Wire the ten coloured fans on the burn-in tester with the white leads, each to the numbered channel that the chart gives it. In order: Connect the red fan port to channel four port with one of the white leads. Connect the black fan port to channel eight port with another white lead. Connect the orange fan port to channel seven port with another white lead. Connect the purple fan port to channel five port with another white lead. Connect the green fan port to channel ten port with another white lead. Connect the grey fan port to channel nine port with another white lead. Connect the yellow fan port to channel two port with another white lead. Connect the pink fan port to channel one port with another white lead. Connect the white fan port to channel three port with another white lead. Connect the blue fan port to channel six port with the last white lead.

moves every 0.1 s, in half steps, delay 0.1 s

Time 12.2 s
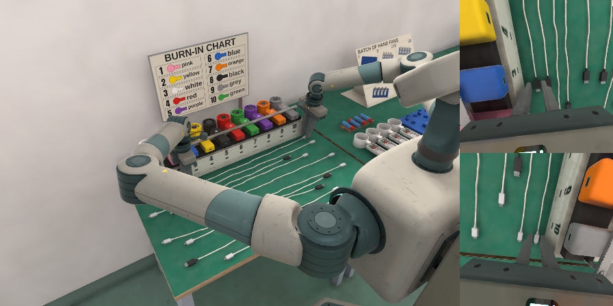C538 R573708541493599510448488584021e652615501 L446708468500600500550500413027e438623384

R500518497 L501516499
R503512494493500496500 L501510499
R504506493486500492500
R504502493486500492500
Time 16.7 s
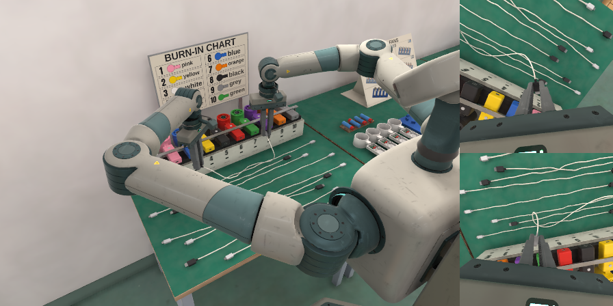C538 R522677501498600499402498479012e610601496 L460680461501600500459500409016e436609379

R450488474500468500500 L507490501500526500500
R466492481501476501500 L509486503500538500500
R476494488501482501500 L509482503500546500500
R480496489501486501500 L510480504501550501500
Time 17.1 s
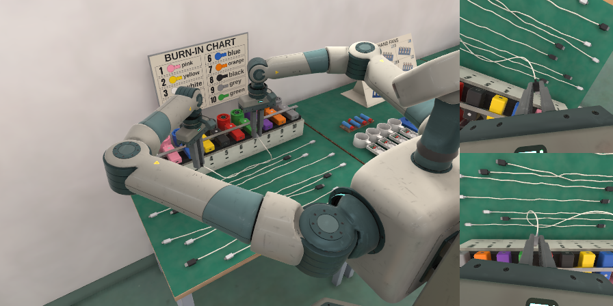C538 R514675497498600499408498462012e601601493 L460679462501600500447500416016e436609380

R481496490500488500500 L509480503501552501500
R483498489500488500500 L510482504500552500500
R481500490500488500500 L509482506500552500500
R476510490500488500500 L511476508499546501500
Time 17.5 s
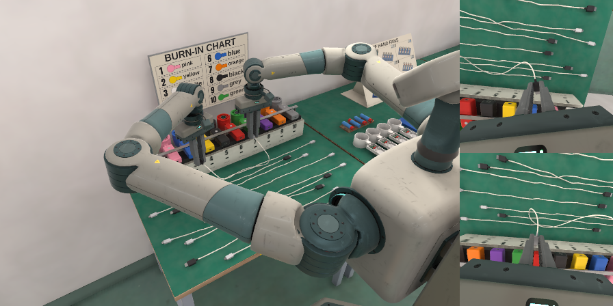C538 R510675496498600499411498455012e597602492 L461676463501600500425500434016e437608381

R469522495 L513474510499538501500
R469540503500494500500 L511476508499524501500
R473550516 L506486506
R481542526 L500492506
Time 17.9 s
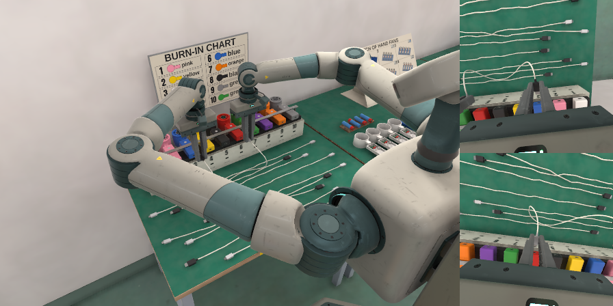C538 R505679496499600498413498451012e592604490 L463673464500600499414500450016e438607383

R486526526 L499496507
R490508521
R496500513
R499498507
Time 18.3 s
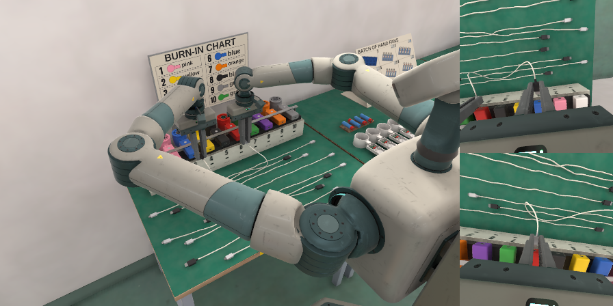C538 R503683499499600498413498451012e589608489 L462673465500600499413500451016e439607384

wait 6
L504496499
hold
hold
R503498503
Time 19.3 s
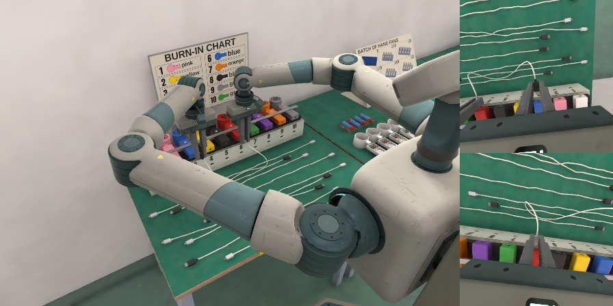C538 R502683500499600499413498451012e588609488 L462672465500600499413500450016e439607384

R502500507
R500500511
R497500511
R496498513
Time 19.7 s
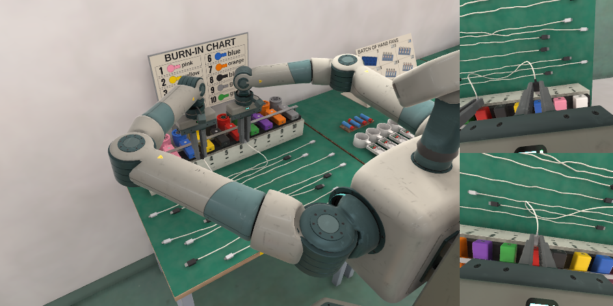C538 R502684501499600499413498451012e588609488 L462672465500600499413500450016e439607384

R495498514
R495498517
R493498518
R493498518
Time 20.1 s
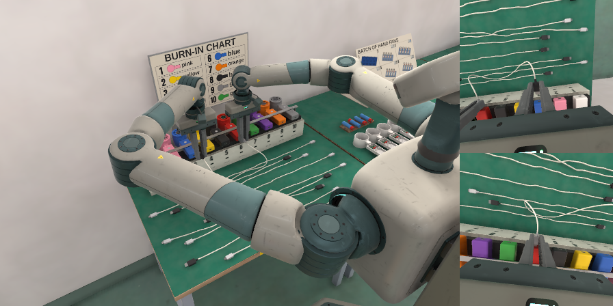C538 R501684503499600497413498451012e586610487 L462672465500600499413500450016e439607384

hold
hold
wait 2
R501498501
R506498494
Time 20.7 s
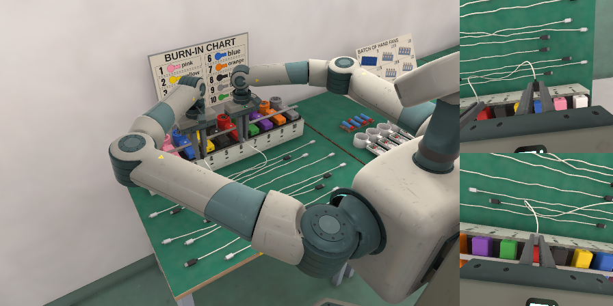C538 R501684504500600497413498451012e584610486 L463672465500600499413500450016e439607384

hold
R507498493
hold
hold
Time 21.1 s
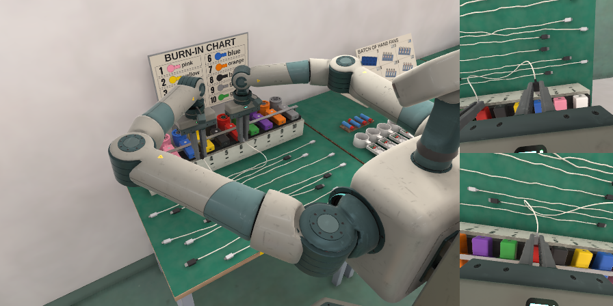C538 R501684504498600499413498451012e586609488 L462673465500600499413500450016e439607384

hold
R504498496497500500513
R504496499
R503488500
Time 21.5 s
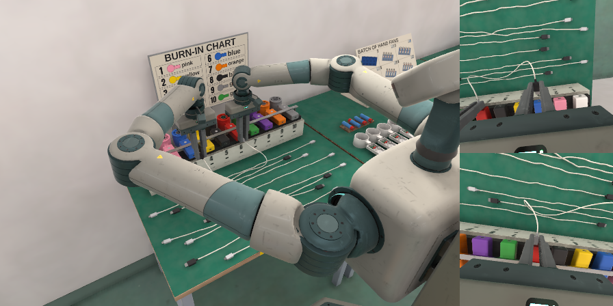C538 R501684503498600499413498451025e586610488 L462672465500600499413500450016e439607384

R504478499
R507462490
R514448483e507464498
R529446481500508500500e524460507 Le503496503
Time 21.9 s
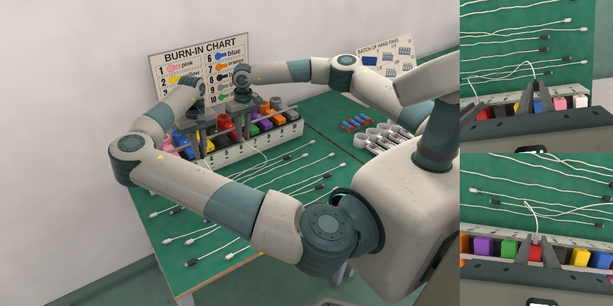C538 R501681503498600498413497451025e587608487 L462672465500600499413500450016e439607384

R544454481503516500500e540462514 L506498500
R551470488503528500500 L517498511
R551484494503538500500 L531500525
R548494499503546500500 L549504539
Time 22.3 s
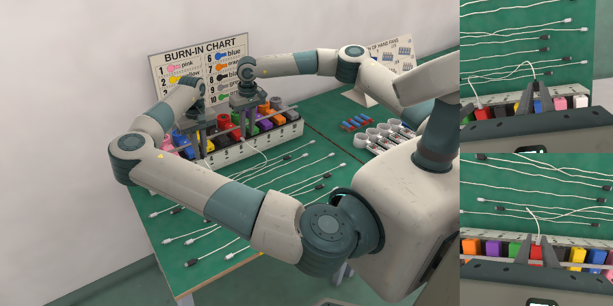C538 R507674500498600500409498459025e595601490 L463672466500600499413500450016e440606386

R548498502503550500500 L560510550
R547498504503550500500 L564532554
R547498504503550500500 L557558553503500500500
R547500504503550500500 L539588541
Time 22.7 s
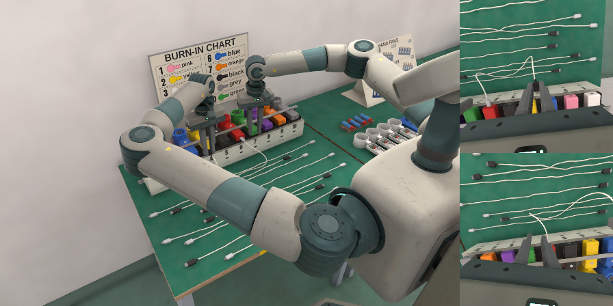C538 R513673501498600502402498481025e600599492 L471674472500600499413500450016e443607392

R545500502503550500503 L520606528
R545500502503550500500 L506610517
R545500502504550499500 L499604513e512556522
R545500502504550499500 L495586514
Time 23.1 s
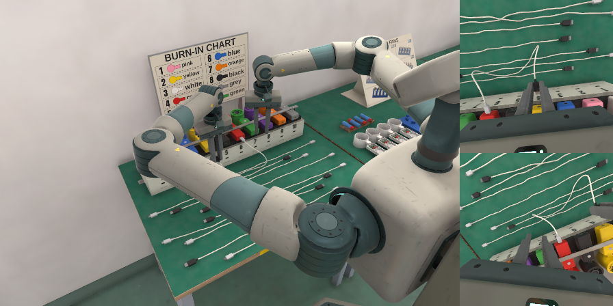C538 R520674501499600504400498508028e606597494 L475689478500600499413500450016e446615398

R547500504504550499500 L492566517
R545500505504550499500e523486503 L489540520
R545500505503550497500 L489520520
R544500504503550497500 L493506516
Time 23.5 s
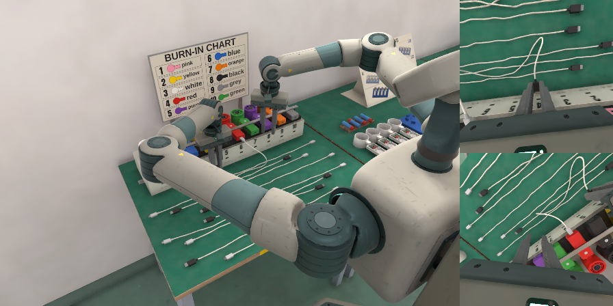C538 R527674502501600507406498535028e611595495 L474701481501600499413500451016e448621401

R545500502503548497500 L496500510
R545500502503550497500 L499498504
R547500504503550497500
R545502502501550496500 L500496500
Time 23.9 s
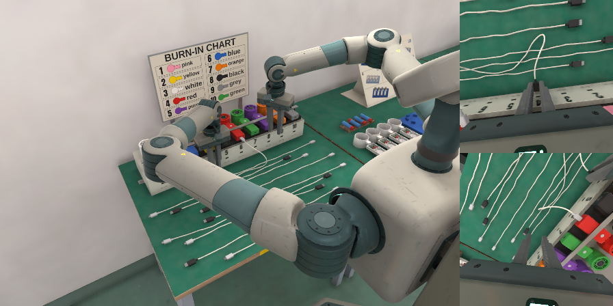C538 R534674503504600508419499559028e615593495 L472702483500600500413500451016e449622402

R544506504501548496503
R545516502501546496500
R542532502503540497500 L501498499
R534564502501528499500e507530510
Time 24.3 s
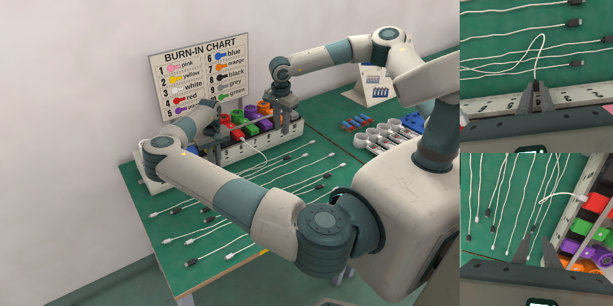C538 R541675504508599507438500578031e619592496 L472702483500600500413500451016e449622402

R521598501e496552513
R511616500e487564513
R507620501500502500500e483568512
R507606501
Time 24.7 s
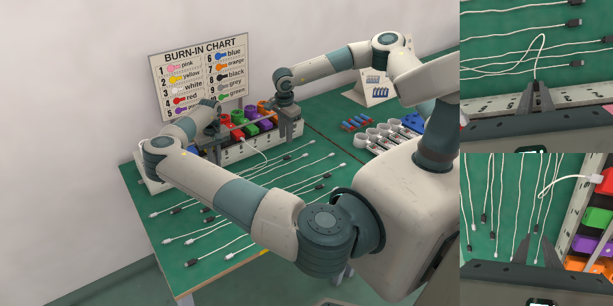C538 R545688505510599506448500585031e620597497 L472702483500600500413500451016e449622402

R509588503
R511564503
R513542504
R510524504
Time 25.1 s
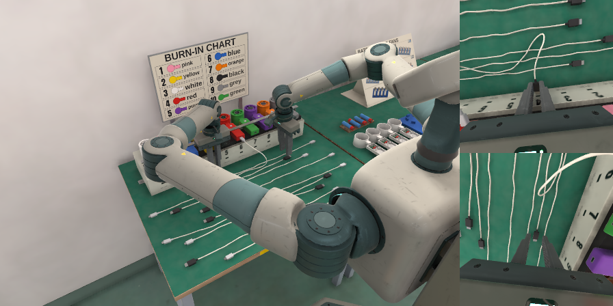C538 R546704505510599506448500585031e619607499 L472702483500600500413500451016e449622402

hold
hold
hold
L501498499
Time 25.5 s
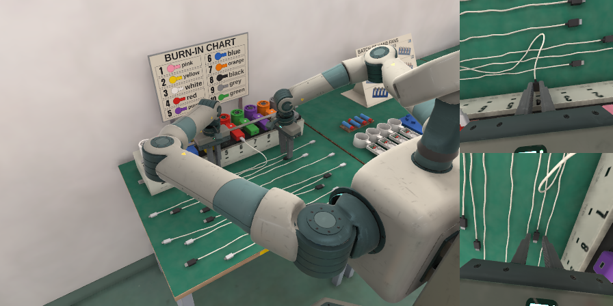C538 R547707506510599506448500585031e619608499 L472702483500600500413500451016e449622402

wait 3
R500498497
hold
hold
L500498500
L497498503
L496498507
L494498509
L493498513
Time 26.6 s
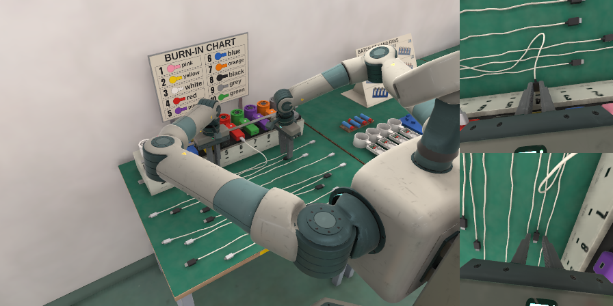C538 R547707506510599506448500585031e619608499 L472702484500600500413500450016e450622403

L492498517
L489496520
L489496520501500501500
L490496519
